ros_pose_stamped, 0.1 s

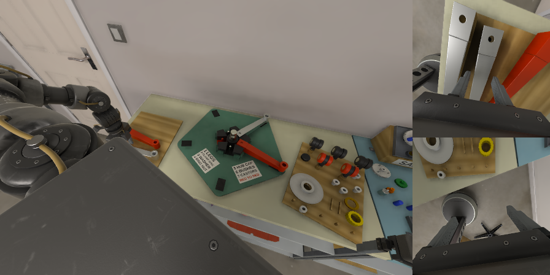R 400 -310 205, 0 -1 -100, 26 -97 1, 110. L 217 634 62, 0 -1 -100, 90 43 0, 48. Base. Head 39 52. Camera 108 47 711, 48 39 -79, 63 -78 0
right_pose: {position: {x: 0.4002, y: -0.3102, z: 0.2053}, orientation: {x: 0.992, y: 0.130, z: -0.002, w: 0.004}}
right_gripper: {position: 0.1100}
left_pose: {position: {x: 0.2172, y: 0.6338, z: 0.0621}, orientation: {x: 0.534, y: 0.845, z: -0.002, w: 0.003}}
left_gripper: {position: 0.0478}
base: {forward: 0.0000, left: 0.0000, turn_left: 0.000}
head: {pan: 0.677, tilt: 0.907}

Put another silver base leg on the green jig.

right_pose: {position: {x: 0.4007, y: -0.3098, z: 0.2052}, orientation: {x: 0.992, y: 0.130, z: -0.002, w: 0.004}}
left_pose: {position: {x: 0.2171, y: 0.6336, z: 0.0316}, orientation: {x: 0.534, y: 0.845, z: -0.001, w: -0.002}}
